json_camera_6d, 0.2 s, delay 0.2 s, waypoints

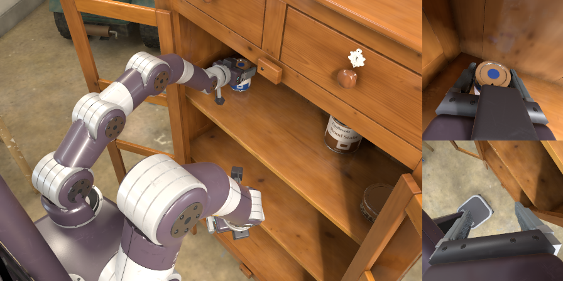R 51 195 945, -4 32 94, 98 -18 11, 94. L 108 -253 1374, 57 -33 75, 80 45 -41, 73. Camera 1919, -1 -66 -75
{"right": {"position": [0.051, 0.195, 0.945], "rotation": [-0.202, -0.929, 0.310, 0.978, -0.177, 0.106], "gripper": 0.094}, "left": {"position": [0.108, -0.253, 1.374], "rotation": [0.200, -0.831, -0.519, 0.795, 0.447, -0.409], "gripper": 0.073}}

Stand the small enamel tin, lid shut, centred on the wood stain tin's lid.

{"right": {"position": [0.051, 0.195, 0.945], "rotation": [-0.202, -0.929, 0.309, 0.978, -0.178, 0.105], "gripper": 0.094}, "left": {"position": [0.108, -0.254, 1.372], "rotation": [0.198, -0.831, -0.520, 0.798, 0.444, -0.406], "gripper": 0.064}}
